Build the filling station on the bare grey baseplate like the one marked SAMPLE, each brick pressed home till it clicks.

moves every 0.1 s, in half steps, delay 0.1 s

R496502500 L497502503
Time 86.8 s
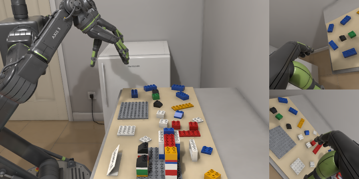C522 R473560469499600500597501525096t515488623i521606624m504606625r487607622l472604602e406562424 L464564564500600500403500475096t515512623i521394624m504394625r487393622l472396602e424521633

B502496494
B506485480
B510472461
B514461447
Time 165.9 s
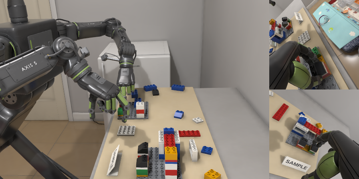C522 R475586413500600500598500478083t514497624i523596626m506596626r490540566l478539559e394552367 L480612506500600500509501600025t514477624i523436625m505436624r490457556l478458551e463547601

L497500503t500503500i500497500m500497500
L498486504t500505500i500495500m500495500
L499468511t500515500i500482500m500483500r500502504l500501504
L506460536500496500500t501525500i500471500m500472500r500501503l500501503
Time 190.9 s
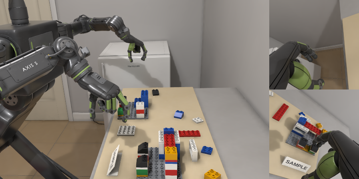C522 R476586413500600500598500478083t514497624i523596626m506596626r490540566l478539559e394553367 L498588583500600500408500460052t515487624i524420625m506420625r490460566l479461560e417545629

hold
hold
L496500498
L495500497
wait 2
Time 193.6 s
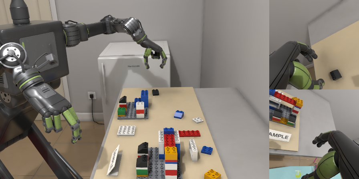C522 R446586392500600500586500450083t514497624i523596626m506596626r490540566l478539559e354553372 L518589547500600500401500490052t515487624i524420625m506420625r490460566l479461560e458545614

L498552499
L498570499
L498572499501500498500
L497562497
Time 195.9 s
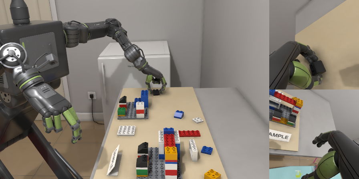C522 R446586392500600500586500450083t514497624i523596626m506596626r490540566l478539559e354553372 L518621546500600500401500490036t516477624i523426625m506425625r490460565l479461559e462548611

hold
Lt500495500i500506500m500506500
L500500500502498501500t500494500
Lt500494500i500506500m500506500
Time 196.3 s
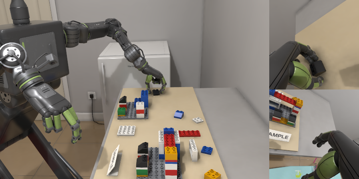C522 R446586392500600500586500450083t514497624i523596626m506596626r490540566l478539559e354553372 L518621547500600500401500490038t515480625i524427626m506427626r490459566l479461560e462548611

L501500498t500495500i500507500m500506500
Lt500495500i500506500m500506500
Lt499500500i500507500m500506500
Lt500494499i500504499m500503499
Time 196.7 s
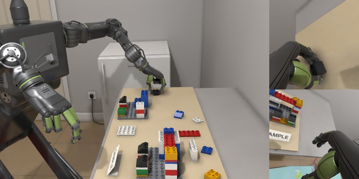C522 R446586392500600500586500450083t514497624i523596626m506596626r490540566l478539559e354553372 L519622547500600501401500489028t515476625i524433626m506433626r490459566l479461560e463548610

Lt501483495i499508497m500506496r500500498l500500498
Lt503473491i498511496m499510495r500500497
Lt503472491i498512496m499511495l501500497
Li498514496m499513496r500500497l501499497
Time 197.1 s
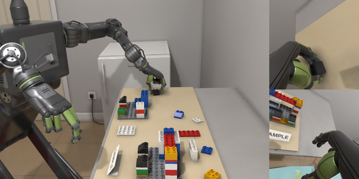C522 R446586392500600500586500450083t514497624i523596626m506596626r490540566l478539559e354553372 L519622547500600501401500489026t515475624i524434626m506433625r490459564l479461558e463548610

L496498498r500500497
L501492489500504500500l500500498
L508486477500510500500m500512495r500500497l500500498
L517484459500520500500
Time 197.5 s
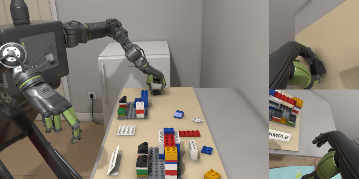C522 R446586392500600500586500450083t514497624i523596626m506596626r490540566l478539559e354553372 L520621545500600501400500491026t515475624i524434626m506434626r490460561l479460555e463548610

L528484440500528500500r500500497l500499498
L536486417500538500500
L542488405498546499500e554508450
L547486398498550499500r499499499l500499498e559500439
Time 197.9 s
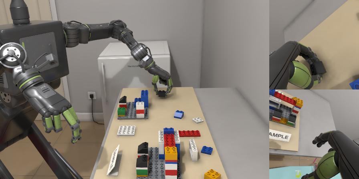C522 R446586392500600500586500450083t514497624i523596626m506596626r490540566l478539559e354553372 L527618531499600501401499515026t515475624i524434626m506434625r491460558l479459553e470550605

L547486398500550500500e556504436
L545488397500550500500e555504428
L545490397498550499500r500499499
L547488398499550497500
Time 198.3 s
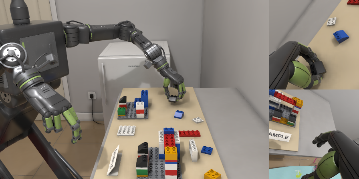C522 R446586392500600500586500450083t514497624i523596626m506596626r490540566l478539559e354553372 L538616509499600501414499550026t515475624i524434626m506434625r490459557l478459551e482550591

L544490399498550499500
L544490399500550500500r500498499
L543492401500550500500
L538494412498544499500
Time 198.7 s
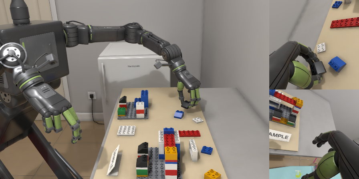C522 R446586392500600500586500450083t514497624i523596626m506596626r490540566l478539559e354553372 L549614487499600501438499578026t515475624i524434626m506434625r490457556l478459551e492551572

L529494427498536499500
L518498447499526497500
L510502465499518497500
L502500486501510498500
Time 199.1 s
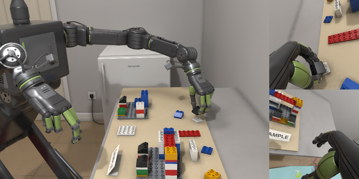C522 R446586391500600500586500450083t514497624i523596626m506596626r490540566l478539559e354553372 L555613473500600500458500591026t515475624i524434626m506434625r490457556l478459551e496554553

hold
hold
L496498500
hold
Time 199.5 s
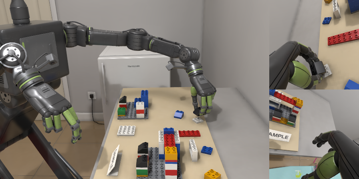C522 R446586392500600500586500450083t514497624i523596626m506596626r490540566l478539559e354553372 L556613472500600500461500592026t515475624i524434626m506434625r490457556l478459551e496555549

hold
L491506500
L489514499499500497500
L491518500
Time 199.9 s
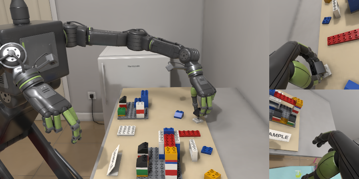C522 R446586392500600500586500450083t514497624i523596626m506596626r490540566l478539559e354553372 L556615472500600500461500592026t515475624i524434626m506434625r490457556l478459551e496556549

L491516500499500497500
L491514500
L493512501501500498500t504473491
L496506500
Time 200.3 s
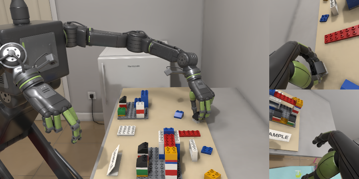C522 R446586392500600500586500450083t514497624i523596626m506596626r490540566l478539559e354553372 L555619472501600500461501592026t515475624i524434626m506434625r490457556l478459551e495558550

hold
hold
hold
L495500502500502500500
L495500502500504500500
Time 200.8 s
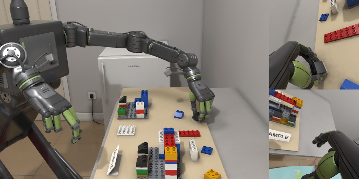C522 R446586392500600500586500450083t514497624i523596626m506596626r490540566l478539559e354553372 L555619472502600500461501592026t516475624i524434626m506434625r490457556l478459551e495558550

hold
hold
hold
L497500503500502500500
hold
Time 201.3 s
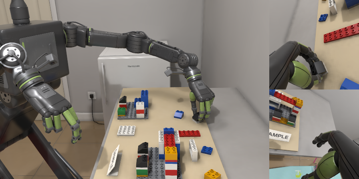C522 R446586392500600500586500450083t514497624i523596626m506596626r490540566l478539559e354553372 L555619472502600500463501593025t516475624i524434626m506434625r490457556l478459551e495558550

hold
L495500502501500498500
hold
hold
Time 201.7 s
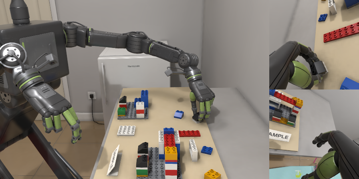C522 R446586392500600500586500450083t514497624i523596626m506596626r490540566l478539559e354553372 L556619472502600500464501593025t516475624i524434626m506434625r490457556l478459551e495559549

L496506500t503470489i498516494m499514494e499506484
L496512500t503467488i497518494m499515494e500506480
L495518502t503466487
L495522502
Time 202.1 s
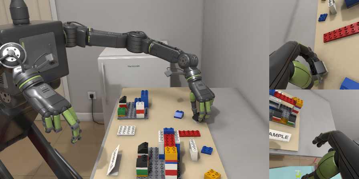C522 R446586392500600500586500450083t514497624i523596626m506596626r490540566l478539559e354553372 L556620472502600499464501593025t516475624i524434625m506434625r490457556l478459551e495558549

L495520502
hold
hold
L495504502t503468488i498517494
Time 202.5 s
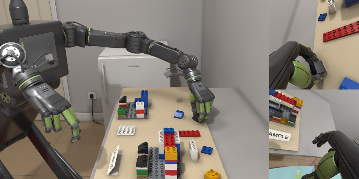C522 R446586392500600500586500450083t514497624i523596626m506596626r490540566l478539559e354553372 L555620472502600499464502593025t516474624i523434625m506434625r490457556l478459551e495559549

L489488504502502501500t502470489i498516495m500514494
L471468506500504500500t502471490
L447446511500508500500t502472490i499515495m500513494
L418440520501512498500m499513495
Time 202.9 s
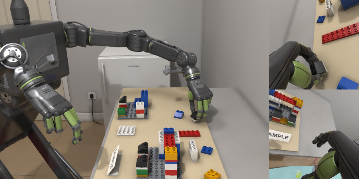C522 R446586391499600500586501450083t514497624i523596626m506596626r490540566l478539559e354553372 L552617473502600500466501594025t516475624i523434625m507434625r490457556l478459551e495557552

L397444523501516498500t502473491i498514496e490474570
L385456524500520500500e487474567
L382464523500520500500
L379470524502520501500
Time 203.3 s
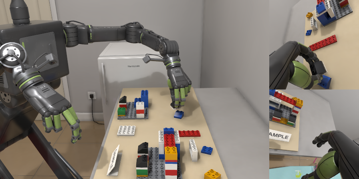C522 R446586392500600500586500450083t514497624i523596626m506596626r490540566l478539559e354553372 L531606478503600499478501598025t516474624i523434626m506434625r490457556l478459551e493550568

L378472525501520503500
L378478525501520503500
L376484525500520500500
L376490525500520500500e481496537
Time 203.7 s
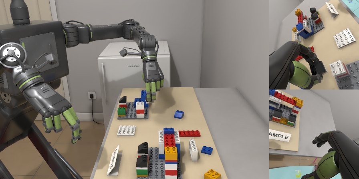C522 R446586392500600500586500450083t514497624i523596626m506596626r490540566l478539559e354553372 L505601484503600499492501600025t516474624i523434626m506434625r490457556l478459551e488548580

L381500524502520501500e483494532
L401518518502518501500
L426536512501514503500t503474492
L457542507
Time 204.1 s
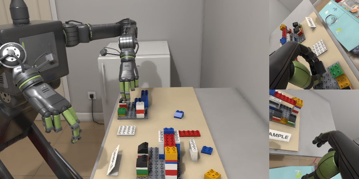C522 R446586392500600500586500450083t514497624i523596626m506596626r490540566l478539559e354553372 L482602488503600499506501600025t516474624i523434626m506434625r490457556l478459551e485547587

L483538503
L494522499
L496508498
hold
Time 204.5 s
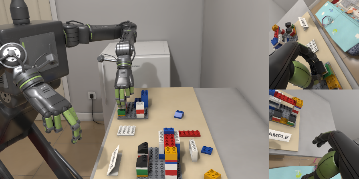C522 R446586392500600500586500450083t514497624i523596626m506596626r490540566l478539559e354553372 L479609489502600499508501600026t516475624i523434626m506434625r490457556l478459551e484550588

hold
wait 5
L492506503501502503500
L491510505500504504500
L493510506
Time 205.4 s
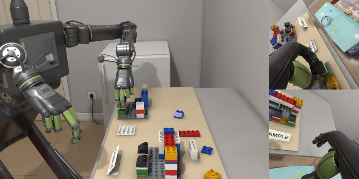C522 R446586392500600500586500450083t514497624i523596626m506596626r490540566l478539559e354553372 L479610490501600499508501600026t516475624i523434626m506434625r490457556l478459551e484550588

L495510502
hold
hold
L496510498t504469489i498516495m499514494
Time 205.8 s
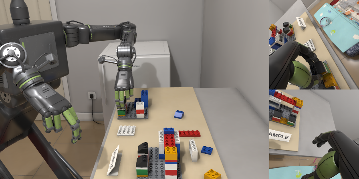C522 R446586392500600500586500450083t514497624i523596626m506596626r490540566l478539559e354553372 L479611490500600499509501600026t516475625i523434626m506434625r490457556l478459551e484551589

L496516498t504466487i498517494m499515493
L496522498
L496522498t504465486i498517494
L496522500t503465487
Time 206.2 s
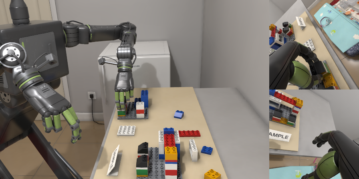C522 R446586392500600500586500450083t514497624i523596626m506596626r490540566l478539559e354553372 L479612490500600498509501600025t516475624i523435625m506435624r490457556l478459551e484551588

hold
hold
R482502487500496500500 L496512500t501482495i499509498m500507498
R463500474500490500500 L496504500t500499500i500500501m500500501
R438500454500484500500 L496502500t500502500i500498500m500498500
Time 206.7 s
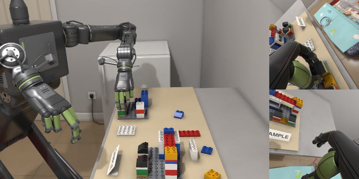C522 R445586391500600500587500451083t514497624i523596626m506596626r490540566l478539559e352553372 L479612490500600499509501600025t516475624i523435625m506435624r490457556l478459551e484552588

R419502441500478500500 L496498500t500504500i500496500m500496500
R406502432500474500500 L497484501500498500500t500506499i500492499m500492499r500501502l500501501
R399500427500472500500 L500464504500494500500t499506500i500492500m500492500r500504504l501503503
R398500425500470500500 L517446516500478500500t499503500r500501505l500502505
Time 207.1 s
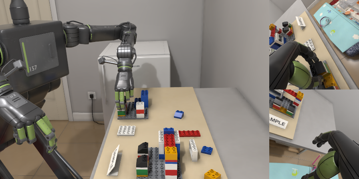C522 R429586379499600500593500464083t514497624i523596626m506596626r490540566l478539559e329546378 L479611490500600499509501600034t516480624i523430625m506431625r490457556l478459551e484551589

R399502423500470500500 L534436531500460500500t499500500i500498500r500503505
R401504424500470500500e455484535 L547442541500446500500r500500506l500500502
R401502424500470500500e469500525 L552452546500440500500l500499503
R399502423500470500500 L555460547503438499500t500499500
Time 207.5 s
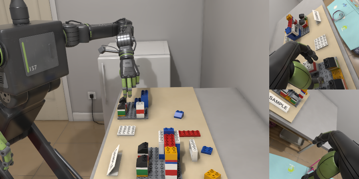C522 R408586363500600500599500484083t514497624i523596626m506596626r490540566l478539559e311538390 L486599497500600499482501598042t515482624i523425625m506425625r490460562l478461556e478547596

R399504423500470500500 L555464547503438499500r500500502
R399504423500470500500 L555466547500436500500l501500501
R399504423499470502500 L553468547500438500500
R399504423499470502500 L547474541501446498500
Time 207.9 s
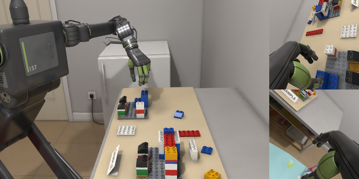C522 R386587346501600500600499506083t514497624i523596626m506596626r490540566l478539559e307538393 L498591507500600499440500580041t515482624i523425625m506425625r490460566l478460558e472545603

R401506424499472502500 L540478534503454499500l500501501
R413506431499474502500 L529484524502466501500
R426508442499478502500 L517492515500478500500
R445510457499484502500 L507496508501488498500
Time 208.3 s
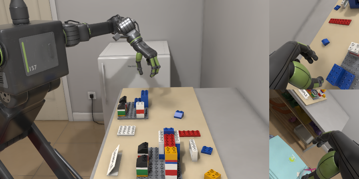C522 R366587331501600500597499526083t514497624i523596626m506596626r490540566l478539559e313541388 L507586515500600500416500554041t515482624i523425625m506425625r490460566l479461559e471544603

R464510473499490502500
R482508487
hold
R496502498500500500500
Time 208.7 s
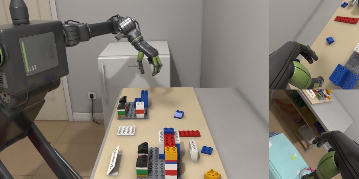C522 R358588325500600500594500534083t514497624i523596626m506596626r490540566l478539559e318543384 L509586516500600500413500550041t515482624i523425625m506425625r490460566l478461559e471544603

R496502498
hold
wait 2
R497502497
R496504494
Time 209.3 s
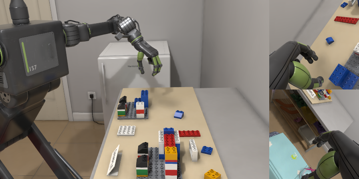C522 R358589325500600500594500534083t514497624i523596626m506596626r490540566l478539559e319543384 L509586516500600500413500550041t515482624i523425625m506425625r490460566l478461559e471544603

R496504494
hold
hold
hold
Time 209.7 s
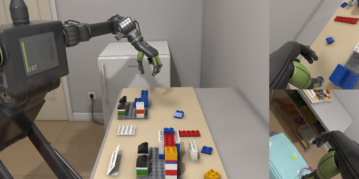C522 R358589324500600500594500534083t514497624i523596626m506596626r490540566l478539559e319543384 L509586516500600500413500550041t515482624i523425625m506425625r490460566l478461559e471544603

B500500502
B500500507
B500500515
B500500524
B500500533
